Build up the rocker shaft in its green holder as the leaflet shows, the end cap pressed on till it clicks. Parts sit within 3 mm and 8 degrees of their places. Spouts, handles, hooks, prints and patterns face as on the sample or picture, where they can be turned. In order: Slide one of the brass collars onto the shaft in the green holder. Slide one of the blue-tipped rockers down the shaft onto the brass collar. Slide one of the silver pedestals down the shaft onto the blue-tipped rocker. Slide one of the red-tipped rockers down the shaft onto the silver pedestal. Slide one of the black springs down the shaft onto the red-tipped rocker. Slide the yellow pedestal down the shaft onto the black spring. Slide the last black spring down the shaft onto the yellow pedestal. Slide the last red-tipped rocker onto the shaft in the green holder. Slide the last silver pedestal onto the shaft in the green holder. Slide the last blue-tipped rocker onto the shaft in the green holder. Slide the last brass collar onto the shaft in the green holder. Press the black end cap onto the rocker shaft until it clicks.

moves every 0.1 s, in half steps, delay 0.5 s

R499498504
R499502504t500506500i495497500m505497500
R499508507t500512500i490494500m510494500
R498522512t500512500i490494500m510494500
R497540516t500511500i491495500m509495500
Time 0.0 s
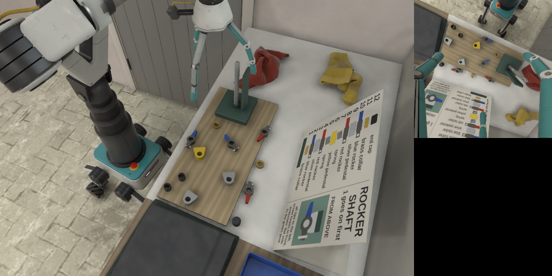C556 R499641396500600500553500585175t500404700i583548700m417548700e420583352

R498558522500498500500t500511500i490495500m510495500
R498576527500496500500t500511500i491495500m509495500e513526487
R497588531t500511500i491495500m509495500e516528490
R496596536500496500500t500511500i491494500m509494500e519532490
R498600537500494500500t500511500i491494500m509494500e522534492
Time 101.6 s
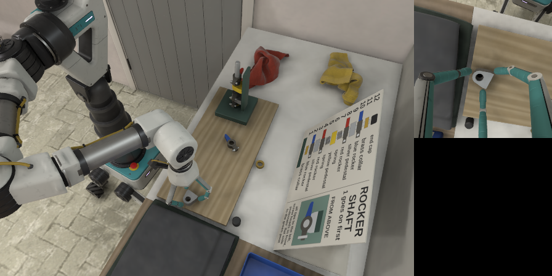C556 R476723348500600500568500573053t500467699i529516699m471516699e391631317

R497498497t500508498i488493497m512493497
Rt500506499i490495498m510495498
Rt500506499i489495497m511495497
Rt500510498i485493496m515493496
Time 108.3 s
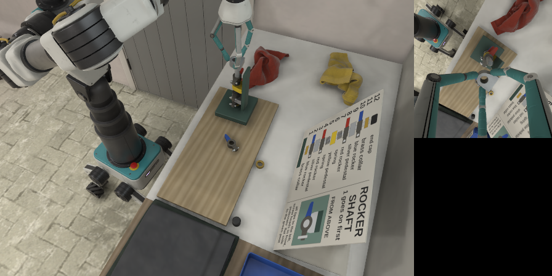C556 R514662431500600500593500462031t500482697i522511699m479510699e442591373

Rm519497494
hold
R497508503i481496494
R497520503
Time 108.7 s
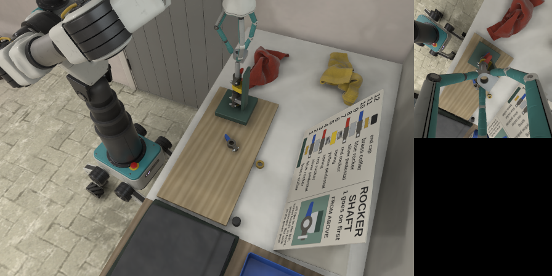C556 R516662436500600500592500460031t500482697i522511699m479510699e444591378

R497526503i480496494e504508498
R500528503
R500526503
R499528504
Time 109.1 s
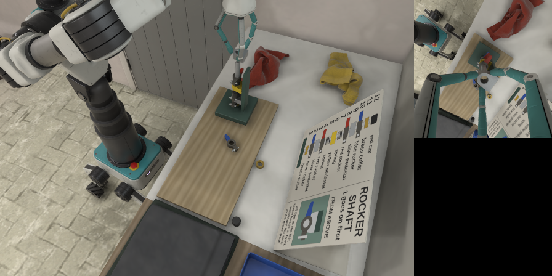C556 R516662436500600500592500461031t500482698i522511699m479510698e445591378

R499536502
R499546502m520497494
R499558502
R499564504
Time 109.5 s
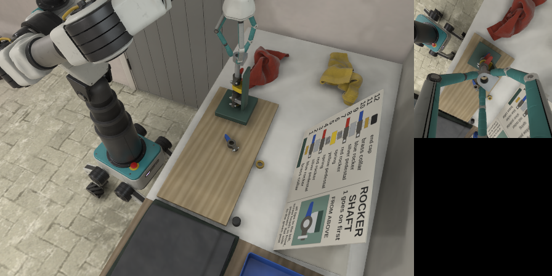C556 R516665436500600500592500461031t500482698i522512699m479510698e445592377

R499556504i481496494e511522496
R500542503
R499526504t500501499i480496494
R499516502t500501500i485497496m515497496
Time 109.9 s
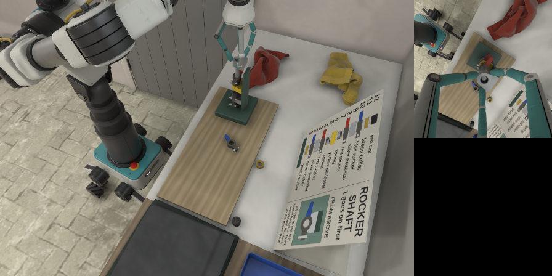C556 R516670436500600500592500461031t500482698i522512699m479510698e446594377

Ri495499499m505499499
Rt500500501i501500500m500501500
Rt500499500i501501500m499501500
Rt500498500i501501500m499501500
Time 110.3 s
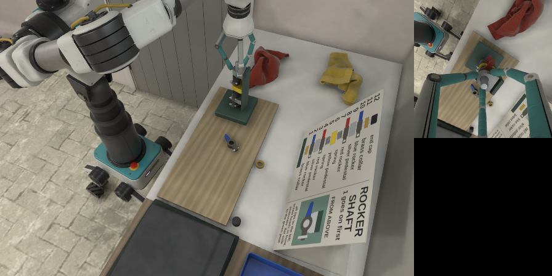C556 R516679436500600500592500461031t500482698i522511699m479510698e447598376

Rt500497500i501501500m498501500
Rt500492500i504504500m495504500
Rt500489501i506505500m493505500
R499498504t500490501i504504500m496504500
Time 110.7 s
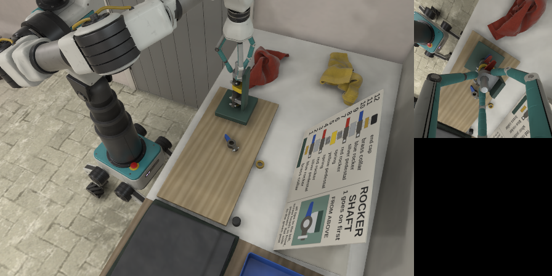C556 R516682436500600500592500461033t500482698i524512699m478511699e447598375

Ri501501500
Rm500501501
hold
Rt500499500
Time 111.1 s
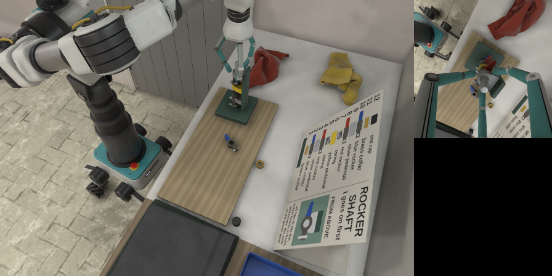C556 R516682436500600500592500461044t500475698i527514699m474514699e447598375

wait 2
R493488505
R485480508
R462474520
R439478530
R425490531500498500500
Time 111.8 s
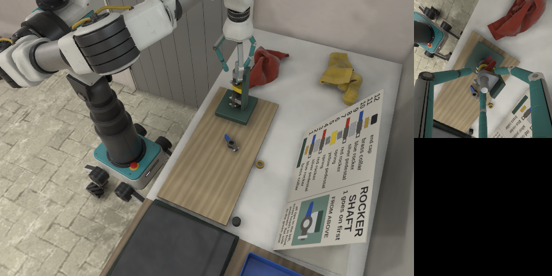C556 R516681436500600500592500461054t500467699i529517699m471517700e447598375

R422502521500492500500t500502501i498499501m503498500e476480475
R431518495500480500500t500504501i496498501m505497500
R443530468499466502500t500505500
R455542444499456502500t500505500i495497500m504498500
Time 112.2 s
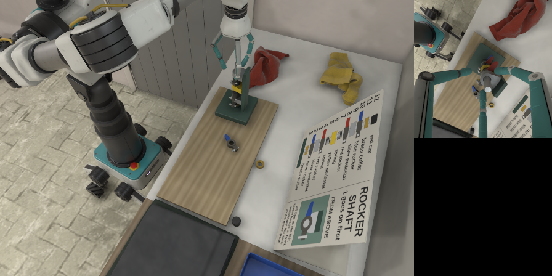C556 R513679438500600500592500461054t500467699i529517699m471517700e447597375

R467550428499450502500t500504499i495498499m504498499
R480554415500446500500t500508498i490494497m510494497
R489558410500446500500t500501500i499500500m501500500e472548424
R504562404500446500500i502501501
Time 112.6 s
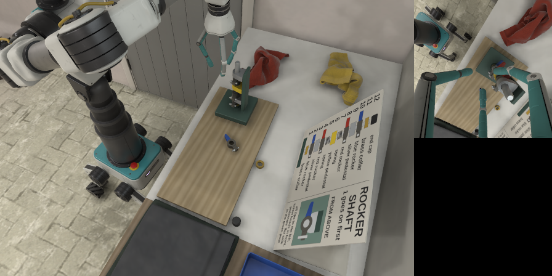C556 R502679440501600500594499466048t500470700i527515700m474515700e443593371

R517568405499446502500
R531570406499446502500
R543574408499446502500m499500500
R550578412500446500500
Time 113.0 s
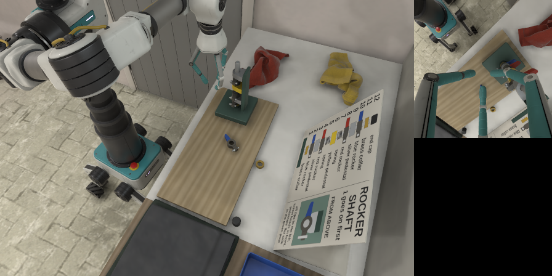C556 R497687429500600500600500491030t500477698i519511698m482510698e439598361

R552582419498446499500e504564477
R550586427498450499500
R544586441498458499500
R532576459498472499500
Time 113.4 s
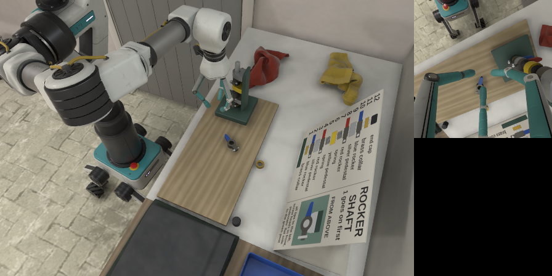C556 R500697414500600500598500519038t500475700i522513700m478513699e436607351

R519562477498484499500
R511538491
hold
hold
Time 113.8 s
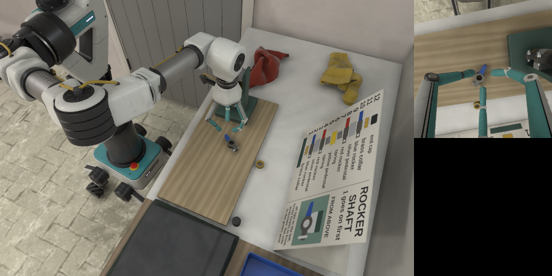C556 R508710401500600501589500545038t500475700i522513700m478513699e436617347

hold
hold
hold
R497508503
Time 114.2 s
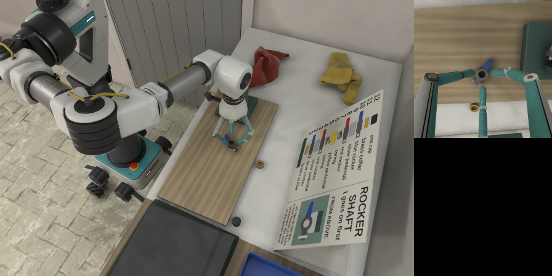C556 R511719397500600500585500553038t500475700i522513700m478513699e438624346

R496518505
R496526505
R496526505
R497522503
R499516504
hold
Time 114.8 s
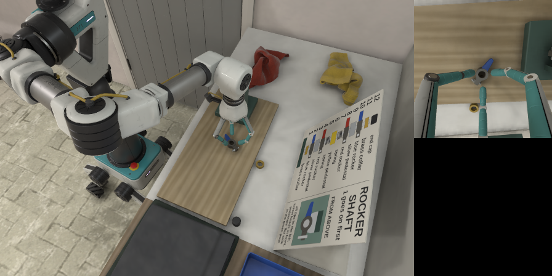C556 R511720397500600500585500553038t500475700i522513700m478513699e438624346

hold
R499500502
Rt500503500i497498500m502499500
Rt500505500i496497500m504498500
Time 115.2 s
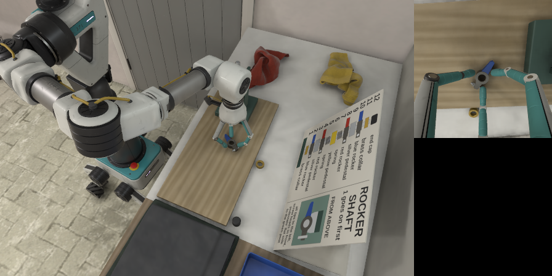C556 R511724397500600500585500553038t500475700i522513700m478513699e438627346

Rt500505500i495497500
Rt500501500i495497500m504497500
Rt500499500i500500499m504497500
Ri501500500m504497500
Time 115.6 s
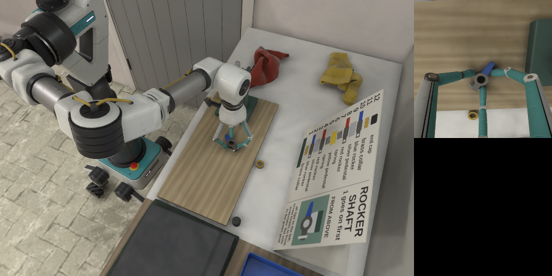C556 R511725397500600500585500553038t500475700i522513700m478513699e438628346

Rt500503499i498498499m501499499
Rt500508498i492495498m505497498
Rt500511497i488493497m508495497
Ri491494497m509494497
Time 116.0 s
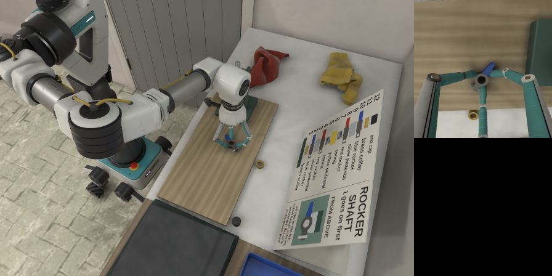C556 R511725397500600500585500553030t500478700i518511700m482511699e438628346

Rm508493497
Rm508492497
Ri493493498
Ri493493497
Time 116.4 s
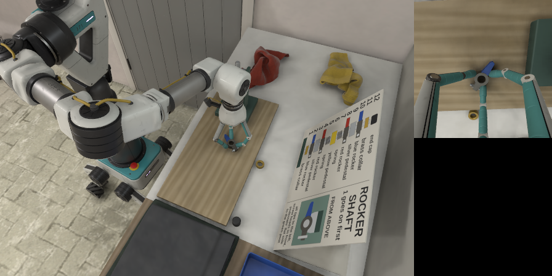C556 R511725397500600500585500553027t500478699i516510699m484510699e438628346

Rm509492496
Rt500510497i492493497
Rm509491496
R500494503i492492496
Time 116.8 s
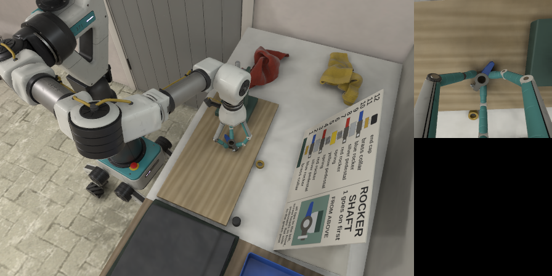C556 R511725397500600500585500553025t500479699i514510699m485510699e438628346

R500482503t500511497
R500462503m509490496e496476502
R501428508500506500500t500511497
R503398515500514500500i491492497m510490496
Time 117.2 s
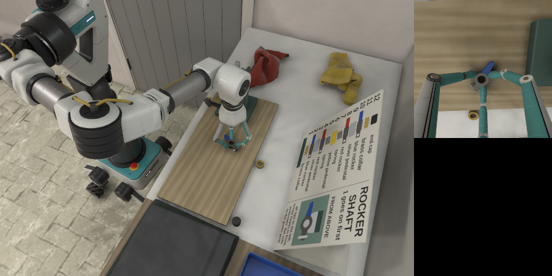C556 R511725397500600500585500553024t500479699i514509699m485510699e438628346

R505378525500528500500i491491497
R509374533500540500500m510490496e502430525
R509374542500548500500
R510376547500552500500
